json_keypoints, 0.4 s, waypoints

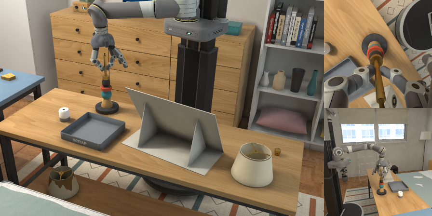R 577 -124 244, -6 3 -100, -90 43 7, 6, tips 0 -17 175, 30 95 176, 0 12 178, -30 95 176. Base. Camera 1821 1106 940, -72 -51 -47, -59 81 3
{"arm": {"points": [585.0, -127.5, 363.4, 589.1, -129.5, 242.8, 565.9, -118.4, 244.6], "thumb": [0.0, -16.7, 175.1], "index": [30.3, 95.1, 175.8], "middle": [0.0, 12.5, 177.8], "ring": [-30.3, 95.0, 175.8]}, "base": [0.0, 0.0, 0.000]}

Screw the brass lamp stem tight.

{"arm": {"points": [585.0, -127.1, 363.8, 594.0, -131.4, 242.8, 560.9, -115.8, 245.4], "thumb": [0.0, -22.5, 175.4], "index": [30.3, 95.6, 175.7], "middle": [0.0, 17.9, 178.1], "ring": [-30.3, 95.5, 175.7]}, "base": [0.1, 0.0, 0.000]}
